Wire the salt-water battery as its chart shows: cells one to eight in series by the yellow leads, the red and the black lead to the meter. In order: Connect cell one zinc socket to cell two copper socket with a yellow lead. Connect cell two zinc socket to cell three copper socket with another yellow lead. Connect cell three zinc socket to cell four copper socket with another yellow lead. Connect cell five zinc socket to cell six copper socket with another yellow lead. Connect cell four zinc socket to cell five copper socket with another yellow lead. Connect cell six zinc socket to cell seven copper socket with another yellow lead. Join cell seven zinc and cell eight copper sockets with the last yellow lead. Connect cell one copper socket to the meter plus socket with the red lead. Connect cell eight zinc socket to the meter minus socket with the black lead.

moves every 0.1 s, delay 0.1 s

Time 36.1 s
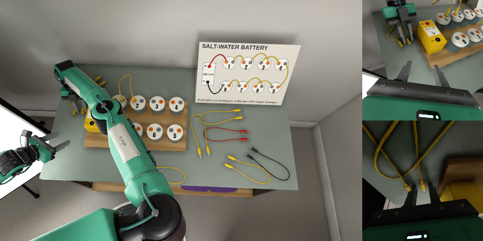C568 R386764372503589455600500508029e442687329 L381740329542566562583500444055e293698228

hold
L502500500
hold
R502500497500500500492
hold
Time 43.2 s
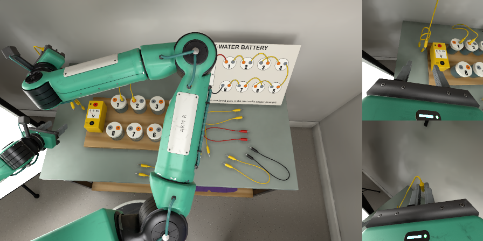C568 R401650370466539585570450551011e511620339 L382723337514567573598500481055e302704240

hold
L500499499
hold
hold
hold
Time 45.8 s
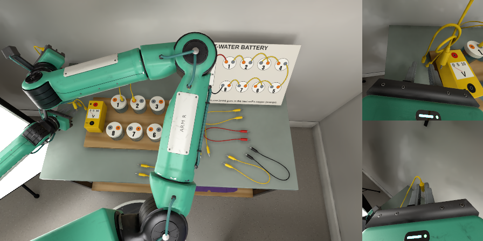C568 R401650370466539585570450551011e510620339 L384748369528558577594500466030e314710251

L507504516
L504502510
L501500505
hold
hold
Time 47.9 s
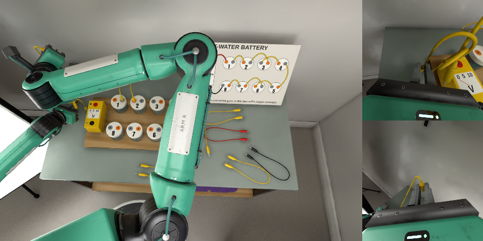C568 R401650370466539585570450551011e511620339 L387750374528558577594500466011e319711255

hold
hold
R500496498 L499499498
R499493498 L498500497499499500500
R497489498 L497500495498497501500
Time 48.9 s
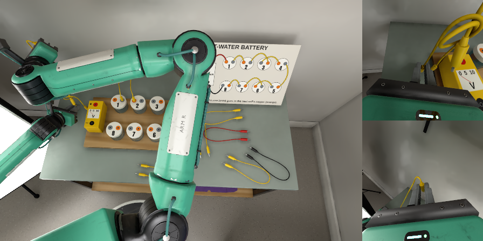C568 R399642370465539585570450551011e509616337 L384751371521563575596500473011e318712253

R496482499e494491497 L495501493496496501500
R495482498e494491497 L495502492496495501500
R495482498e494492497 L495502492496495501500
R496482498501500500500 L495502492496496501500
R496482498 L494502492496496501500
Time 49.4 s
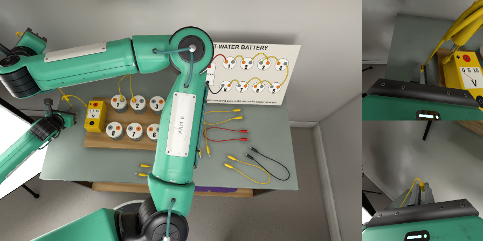C568 R396632370466539585570450551011e506611335 L381752367514569572598499482011e318712253

R496482498 L494502493496496501500
R496483498 L495501493496496501500e499496502
R496485498 L496500493497496501500
R497489498 L497500495498497500500
R499493498 L498500497
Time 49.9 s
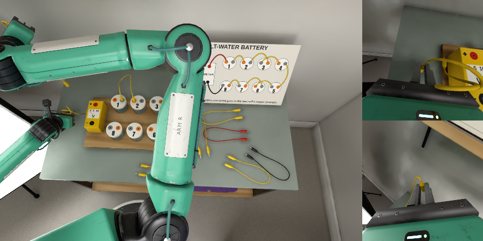C568 R394624369465539585570450551011e504608334 L378754364507574567599500489011e317711252

R500496499 L499499498499499500500
hold
hold
hold
hold
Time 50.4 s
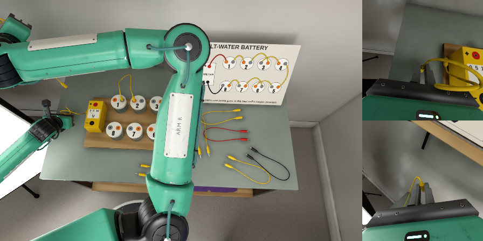C568 R394623369465539585570450551011e504607334 L378754363507574566600500490011e317711252

hold
hold
hold
hold
hold
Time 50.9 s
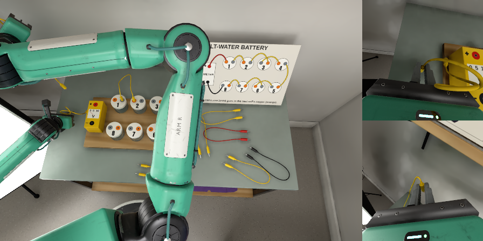C568 R394623369465539585570450551011e504607334 L378754363507574567600500490011e317711252

hold
hold
hold
hold
hold
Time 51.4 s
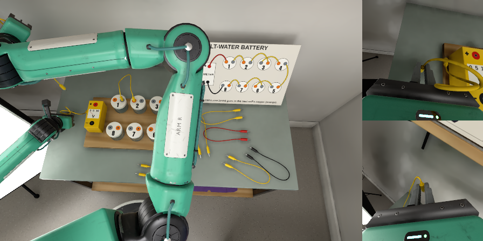C568 R394623369465539585570450551011e504607334 L378754363507574567600500490011e317711252

hold
hold
hold
hold
hold
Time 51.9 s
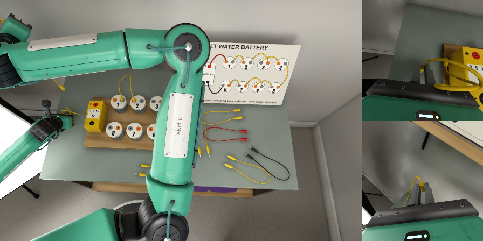C568 R394623369465539585570450551011e504607334 L378754363507574567600500490011e317711252

hold
hold
R502496498500501500500 L500499490496500500500
R505494498501502501500 L501500479491499501500
R509494497501502501500 L501500465484497502500
R515495497501502501500 L501501453476496502500
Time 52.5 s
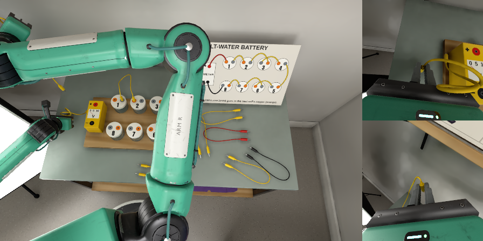C568 R395621369467538586571450549011e505607334 L378754357505580559600500491011e315710252

R519496497 L501504449470495501500
R520498497 L501507450466495501500
R523499498e521503496 L501508454465496501500
R526500497e525504495 L502509458467497501500
R532499496e530507494 L501511466476498500500
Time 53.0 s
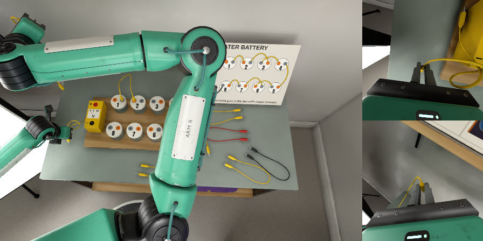C568 R406620368468537587572450548011e517608332 L378758331500600506600500500011e318707257

R536499495500500499500e534509493 L501511475485498500500
R538499495e536511492 L501511483493499500500
R538498496e535512490 L501508490498500500500
R535498496 L500507493
R530499496
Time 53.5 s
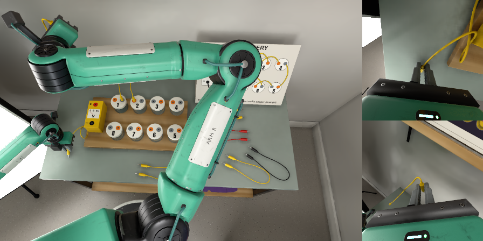C568 R424620366468537587572450548011e533613327 L378762322500599486600500502011e319709257

R524499497
R519499497
R518499497
R517499497
R512498497
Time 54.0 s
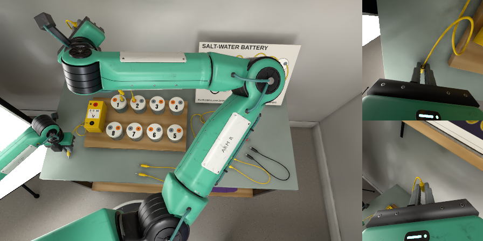C568 R438621365468538587572450549011e546619323 L378763321500599486600500502011e319709257

R507498497
R503499498
hold
hold
hold
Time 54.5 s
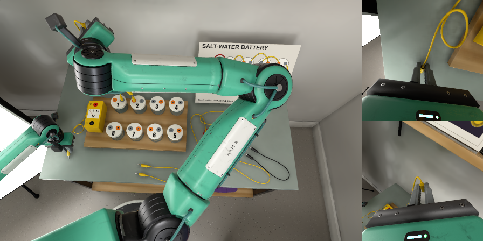C568 R443620365468538587572450548011e550621321 L378763321500599486600500502011e319709257

hold
R498498498
R497498497
hold
R499499498
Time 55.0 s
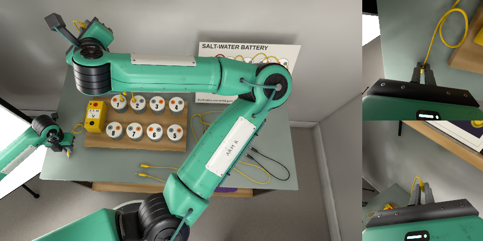C568 R442620365468538587572450548011e549621321 L378763321500599486600500502011e319709257

hold
hold
hold
hold
hold
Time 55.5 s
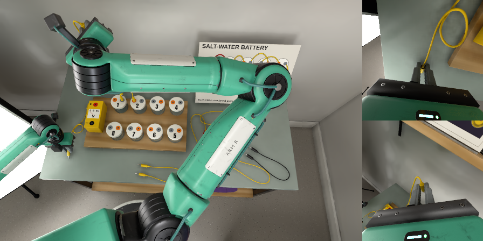C568 R442620365468538587572450548011e549621321 L378763321500599486600500502011e319709257

hold
hold
hold
hold
L500503498501500500521
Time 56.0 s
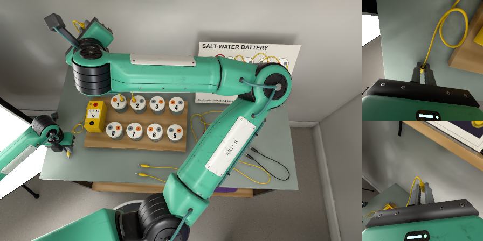C568 R442620365468538587572450548011e549621321 L378763321500599486600500502011e319709257

hold
hold
hold
hold
hold
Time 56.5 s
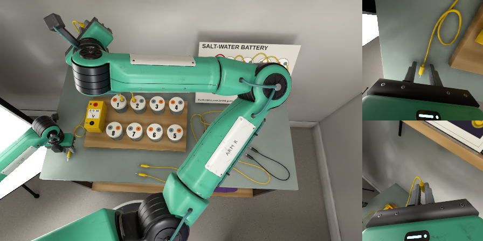C568 R442620365468538587572450548011e549621321 L379764321500599486600500502032e319710256

L499498499
L499492499
L500484498
L501476498
L502470498501501500506
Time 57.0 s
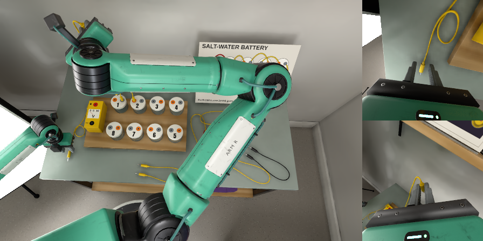C568 R442620365468538587572450548011e549621321 L378760321500599487600500502032e318708256

L508467503506504500500
L515467510510507500506
L521468516514510499500
L524468521517512498507
L526469522518512497500
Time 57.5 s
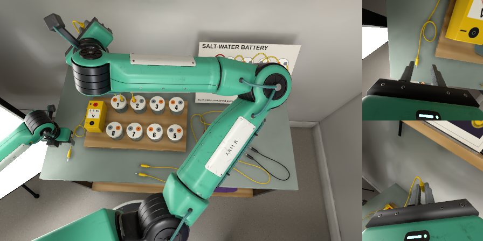C568 R442620365468538587572450548011e549621321 L386742326501600504599500489051e318701262

L527469522518512496504
L527468521518513496500
L526467521518513495500
L526467519518512494500
L527465517517512493500
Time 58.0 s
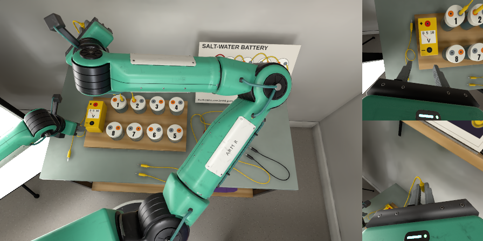C568 R442620365468538587572450548011e549621321 L399726337511594533595500468055e320697266

L526465516516512492500
L526465516516512491500
L526466515515511491500
L524467514514511491500
L518475510511508493500
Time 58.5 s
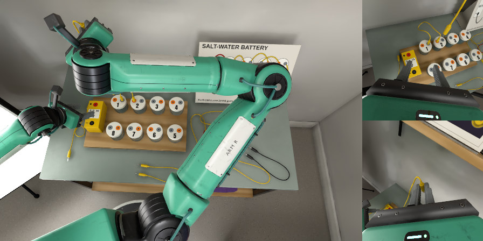C568 R442620365468538587572450548011e549621321 L416705348536575556584500446055e323695269

L511484506507505495500
L505492502504503497500
L501497500
hold
hold
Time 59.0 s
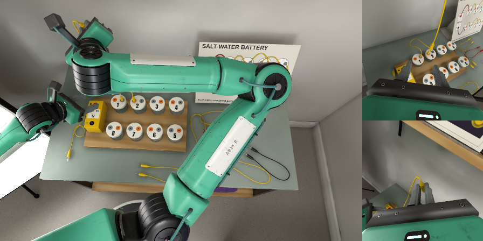C568 R442620365468538587572450548011e549621321 L420699351545567559580500440055e323696270

hold
hold
L499499498
hold
L499499498
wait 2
L506501502501500499500
L514503507503500498500
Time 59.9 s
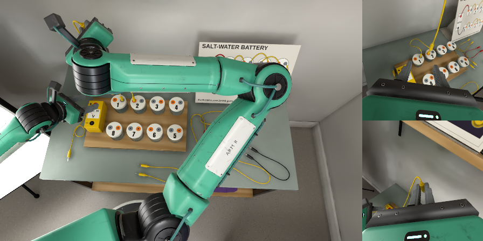C568 R442620365468538587572450548011e549621321 L420699351545566560580500440055e323696269

L524505513505500497500
L530505518506500496500
L527504519505500497500
L521502517503500498500
L514500513
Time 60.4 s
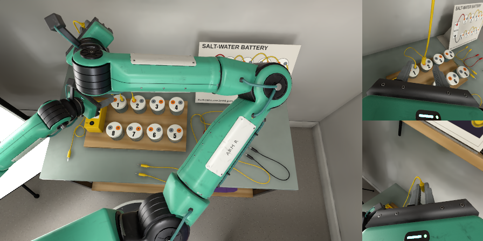C568 R442620365468538587572450548011e549621321 L434702360548559564580500440055e334700274

L507499508
L502498503
hold
hold
L500499498
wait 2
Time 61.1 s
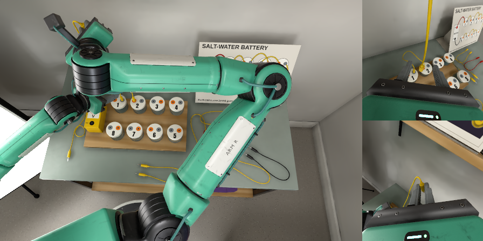C568 R442620365468538587572450548011e549621321 L437702364549559565580500440055e338700276

L500499499500500500460
L500499499500500500460
L499498498500500500460
L499498498500500500477
hold
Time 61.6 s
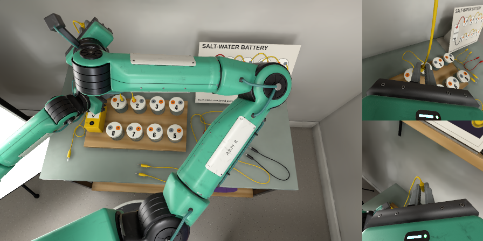C568 R442620365468538587572450548011e549621321 L437702364549559565580500440011e338700276

hold
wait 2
R504506499500503501500e502501499 L505496500
R509515501499506503500e504504499 L511493503500501500500
R518527505498511505500 L524493508499502501500
R525538508497515506500 L534496512498502502500
